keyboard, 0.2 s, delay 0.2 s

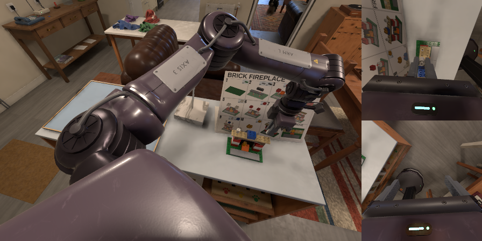R 514 281 -77, 4 100 1, 51 -1 -86, 110. L 361 492 351, 0 100 0, -27 0 -96, 14. Base. Head 54 50. Camera 635, 0 77 63, 100 0 0

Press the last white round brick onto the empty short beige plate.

L> x14
